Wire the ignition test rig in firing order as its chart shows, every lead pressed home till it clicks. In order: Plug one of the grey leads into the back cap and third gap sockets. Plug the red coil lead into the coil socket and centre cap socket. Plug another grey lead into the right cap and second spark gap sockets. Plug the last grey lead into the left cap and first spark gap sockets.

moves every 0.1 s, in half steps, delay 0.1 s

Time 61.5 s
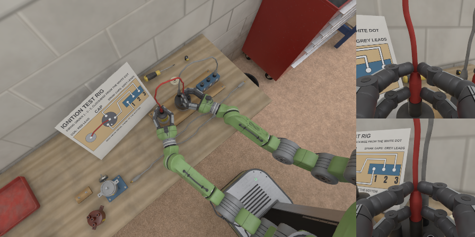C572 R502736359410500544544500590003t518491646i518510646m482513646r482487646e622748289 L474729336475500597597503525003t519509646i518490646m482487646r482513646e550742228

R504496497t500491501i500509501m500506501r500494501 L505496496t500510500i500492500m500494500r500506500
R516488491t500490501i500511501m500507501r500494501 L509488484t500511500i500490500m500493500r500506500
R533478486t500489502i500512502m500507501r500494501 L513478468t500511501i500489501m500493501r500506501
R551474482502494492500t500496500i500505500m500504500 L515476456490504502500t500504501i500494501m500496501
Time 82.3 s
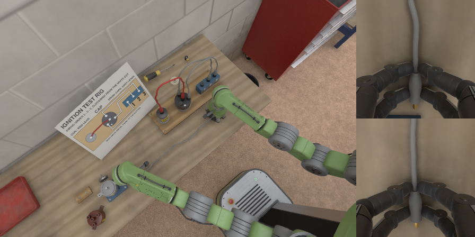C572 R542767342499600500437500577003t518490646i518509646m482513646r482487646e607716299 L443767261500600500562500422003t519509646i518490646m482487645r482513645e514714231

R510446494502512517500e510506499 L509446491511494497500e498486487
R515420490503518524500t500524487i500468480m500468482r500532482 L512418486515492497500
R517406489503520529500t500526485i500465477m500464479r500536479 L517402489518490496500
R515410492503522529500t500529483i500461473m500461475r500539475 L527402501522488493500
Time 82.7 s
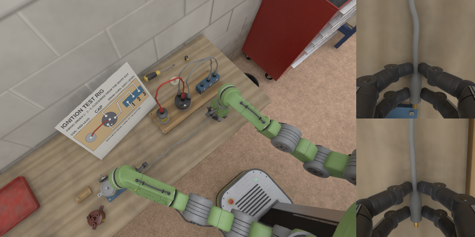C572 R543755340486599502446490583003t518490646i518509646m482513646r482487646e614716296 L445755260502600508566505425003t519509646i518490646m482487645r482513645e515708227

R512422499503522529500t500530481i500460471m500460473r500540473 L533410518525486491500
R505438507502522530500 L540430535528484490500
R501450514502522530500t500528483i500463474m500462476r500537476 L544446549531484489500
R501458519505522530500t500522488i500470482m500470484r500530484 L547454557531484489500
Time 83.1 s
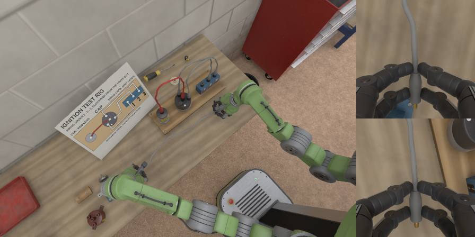C572 R544739341465593509464477590003t518490646i518509646m482513646r482487645e621717294 L452738266505596527575515435003t519509646i518490646m482487645r482513645e519701224

R501460519505522530500e513510498 L547458560531484489500e522512498
R500462521504522530500e510504499 L549460560531484489500e522522501
R499464520504522531500 L549460560531484489500
R499464520505522532500t500523487i500468480m500468482r500532482 L548460562531484489500
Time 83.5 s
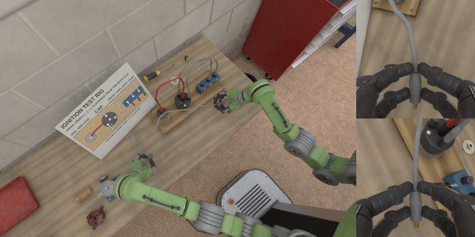C572 R543730346448583519485469594003t518490646i518509646m482513646r482487646e626721292 L462730279507587549583522449003t519509646i518490646m482487645r482513645e526704223

R500468521505522532500t500526485i500465476m500464478r500535479 L548466562531484489500
R497472523504522531500t500523487i500468480m500468482r500532482 L547470561531484489500
R494476524504522531500t500526485i500465477m500464479r500535479 L545474565533484490500
R490480527504522530500t500529483i500461473m500461475r500539475 L544478567532484492500
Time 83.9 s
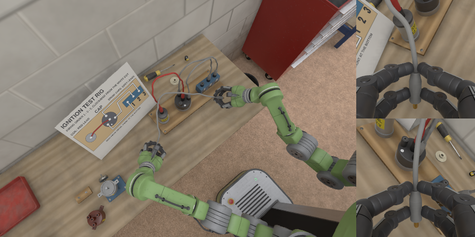C572 R542723351434568531509466593003t518490646i518509646m482513646r482487646e630727290 L471722293506573568591524465003t519509646i518490646m482487645r482513645e533711224

R489484528504522530500t500530482i500460471m500459473r500540474 L544482567530484491500
R488488530506524531500 L544484569531486489500
R488492530505524532500m500460473 L542490570532486492500
R485496533505522532500 L541492572532484492500
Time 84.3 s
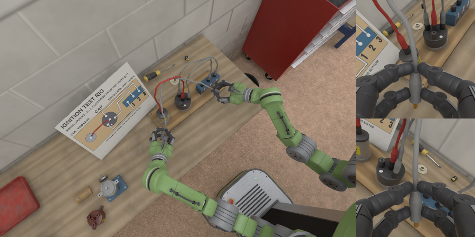C572 R539720358428552546532467589003t518490646i518509646m482513646r482487645e632733288 L480719309502556583595523482003t519509646i518490646m482487645r482513645e541720225

R484500534506522531500 L540496574530484491500
R483504536504522530500 L539500575530484491500
R481504535504522531500 L539502575532482492500
R480504537505524532500 L541502576532482492500
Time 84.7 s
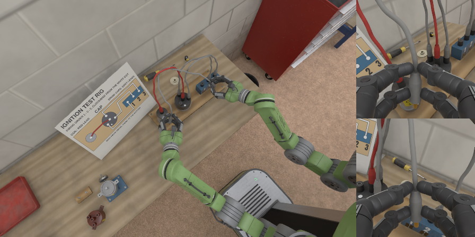C572 R535719367427534559553474581003t518490646i518509646m482513646r482487645e631739287 L488718325494537593598519499003t519509646i518490646m482487645r482513645e550729227

R480506537505524532500 L540502578532484492500
R481512535506524531500 L536506576532484492500m500538475
R482520533506524531500 L535518571530484491500
R482540525504522531500 L526540557529484493500
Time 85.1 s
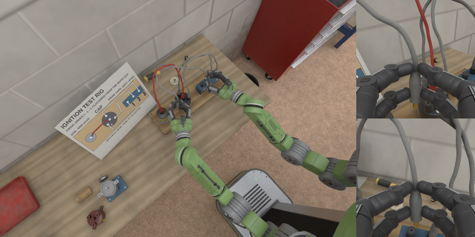C572 R531721375433515572571486569003t518490646i518509646m482513646r482487645e628744287 L496718342484516597598510514003t519509646i518490646m482487645r482513645e557737230

R486556517504522530500 L516560543526486494500
R490558510505518525500 L507560524518490496500
R493546505504512518500 L501544512511492497500
R497526501501508510500t500527484i500462474m500462476r500537477 L501524503505496498500
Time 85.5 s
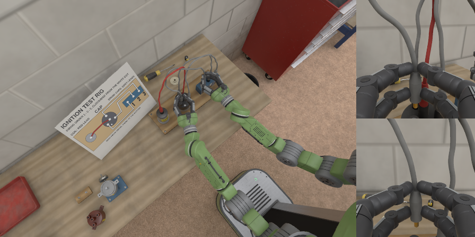C572 R528731380442500581581499558003t518491646i518509646m482513646r482487645e626751286 L498729350476502597597502524003t519509646i518490646m482487645r482513645e561744230

Rt500522489i500470482m500470484r500529484 L503508499
hold
hold
hold
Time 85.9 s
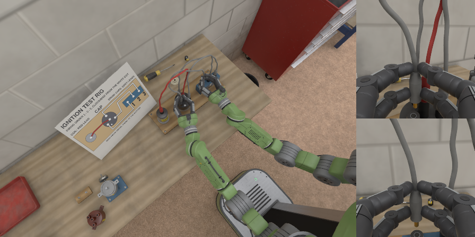C572 R527733380444498583583501556003t518490646i518509646m482513646r482487646e626752286 L498731351475501597597502525003t519509646i518490646m482487645r482513645e561745230

hold
L502498501
L504496500
hold
R503498499
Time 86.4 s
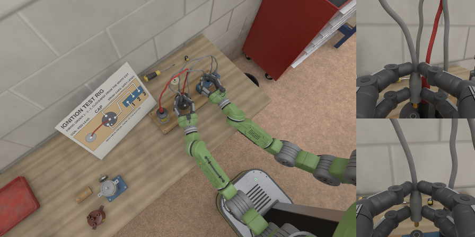C572 R527733380444498583583501556003t518491646i518510647m482513646r482487646e626752286 L499731351475501597597501525003t519509646i518490646m482487645r482513645e561745230

hold
hold
R502508496 L499508497501500503500
R503516495503500499500 L496518495503500504500
R502516496 L496518495
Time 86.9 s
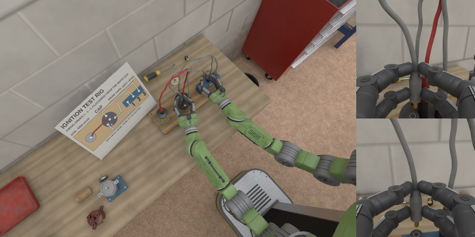C572 R527735379444498583583501556003t518491646i518510647m482513646r482487646e626753286 L498733351475500597597502525003t519509646i518490646m482487645r482513645e561747230

R501512498 L499512497
R503508499 L503510499
R503512499 L503512499
R503518499 L502516501
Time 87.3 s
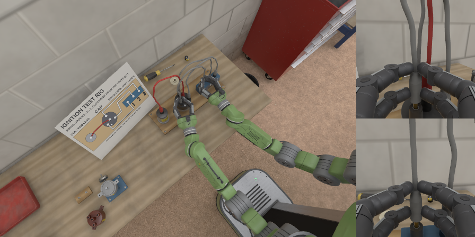C572 R528738379444498583583500556003t518491646i518510647m482513646r482487646e626754286 L498736350475499597597503525003t519509646i518490646m482487645r482513645e561748230

R500524500t500523487i500467479m500468481r500532482 L501526503
R498530504t500526485i500464476m500464478r500535479 L500532504
R498532504t500528482i500461472m500461474r500538475 L500534504
R498538504t500529481i500459470m500459473r500540474 L500538504
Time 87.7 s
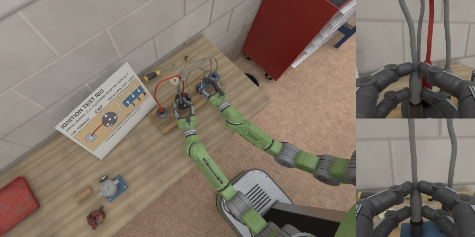C572 R528740379444496583583501556003t518491646i518510647m482513646r482487645e626755286 L498738350475498597597503525003t519509646i518490646m482487645r482513645e561750230

R497540505 L499538506
hold
L499534506
R498526504 L499526506
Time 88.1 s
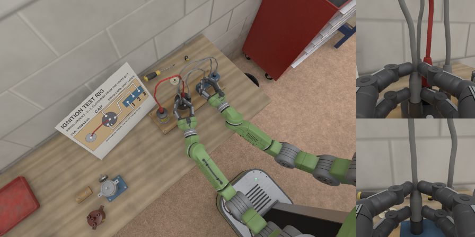C572 R528741379444495583583501556003t518491646i518509646m482513646r482488645e626755286 L498739350475497597597503526003t519509646i518490646m482487645r482513645e561750231

R501516503 L500516504
R501504503 L501504503
R502494501 L502494501
R502492501 L502492501
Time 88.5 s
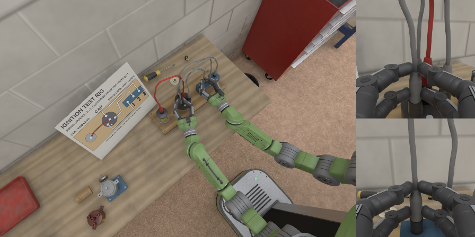C572 R527741379444497583583500556003t518491646i518509646m482513646r482488645e626755286 L498739350475499597597503525003t519509646i518490646m482487645r482513645e561749230

hold
hold
R503494499t500529482i500460471m500460473r500539474 Lt499471482i500539472m500538476r500462475
R503496499t500521488i500469480m500469482r500530483 L502496501t499480488i500530482m500529484r500470484
Rt500504496i500491494m500489495r500510495 Lt499496497i500509495m500510496r500489496
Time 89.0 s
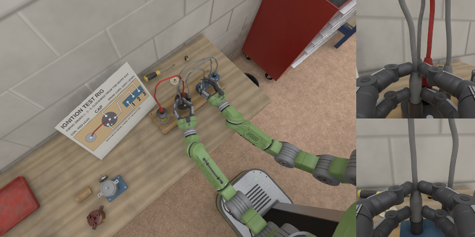C572 R527741379444498583583500556003t518491646i518510646m482513646r482487645e626755285 L498739350475500597597503525003t519509646i518490646m482487645r482513645e561749230

R503496499t500492500i500508500m500504500r500495501 L503496499t500509500i500493500m500495501r500504501
R509490491t500490501i500510500m500506501r500493501 L506490489t500511501i500490501m500493502r500506502
R516482479t501489502i500512501m500507501r500493501 L509482475t500511501i500489501m500493502r500507501
R525478466t500495501i500506501m500505501 L513472459t500505501i500493501r500505501
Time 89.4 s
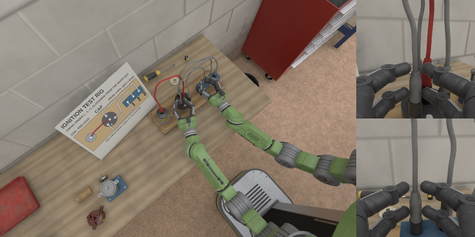C572 R529739377444498583583500556020t518481647i518518646m482518646r482482646e628755284 L498737348475499597597503525021t519519646i518482646m482482647r482518647e563749228

R531472455t500499500m500502500r500499500 L517464448t500501500i500498500m500499500r500502500
R538476446i500499500 L518458437t500499500r500499500
R545482438t500501500m500499500 L519458431i500501500
R546494436 L521462427
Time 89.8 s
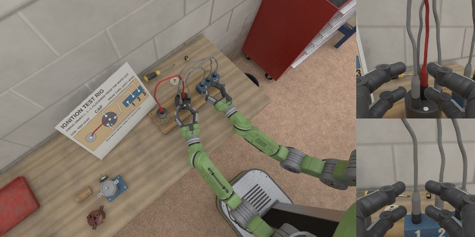C572 R537734366444498583583500556023t518480647i518520647m482520647r482480646e636758277 L502729335475499597597503525024t519520647i518480647m482481647r482520647e568749219

R543504441 L521468432
R523518469 L511492463
R502524496 L502514496
R494520508500500500500 L498516508
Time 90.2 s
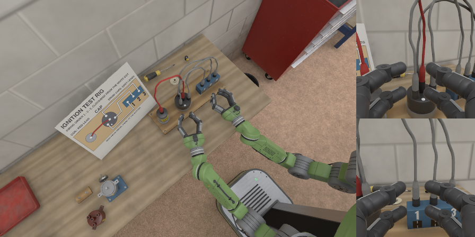C572 R542736358444498583583500556023t518481647i518519647m482519647r482480646e642760273 L504727326475499597597503525023t519520647i518480647m482481647r482519647e572749213

hold
hold
hold
R504498497
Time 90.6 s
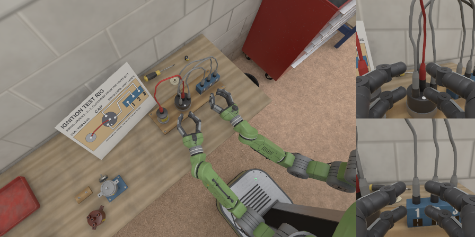C572 R541737359444498583583500556023t518481647i518519647m482519647r482480646e642761273 L504727327475499597597503525023t519520647i518480647m482481647r482519647e572750213

hold
hold
hold
hold
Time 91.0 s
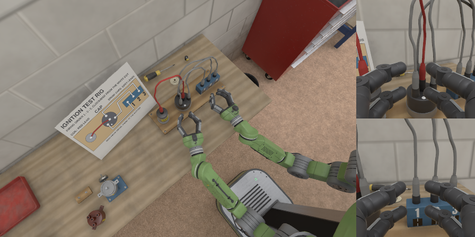C572 R541738359444498583583500556023t518481647i518519647m482519647r482480646e642761273 L504728327475499597597503525023t519520647i518480647m482481647r482519647e572750214

hold
hold
hold
hold
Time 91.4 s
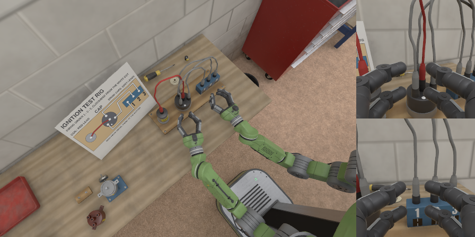C572 R541738359444498583583500556023t518481647i518519647m482519647r482480646e642761273 L504728327475499597597503525023t519520647i518480647m482481647r482519647e572750213

hold
hold
hold
hold
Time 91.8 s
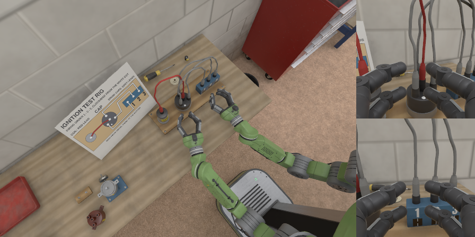C572 R541738359444498583583500556023t518481647i518519647m482519647r482480646e642761273 L504728327475499597597503525023t519520647i518480647m482481647r482519647e572750214

done
